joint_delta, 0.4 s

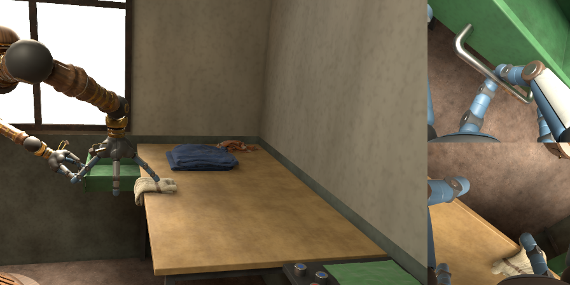R joints 107 103 -110 136 85 -66 -28, 347 -536 937, 0 1 -100, 58 82 0, 112, tips 0 -66 179, 144 0 159, 0 66 179, -146 0 158. L joints 75 63 -133 110 -13 -20 -112, 624 175 716, 67 -49 -56, 45 -33 83, 0, tips 0 6 176, 116 0 177, 0 -6 177, -116 0 177. Torso joints 324. Base. Camera -462 -1674 1484, 73 63 -26, 66 -75 7

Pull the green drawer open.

R500499498501498501501501t500500500i503500498m500500500r500500500 L522507490512494506497500t500479485i500500500m500534471r500500500 T501 B500500500
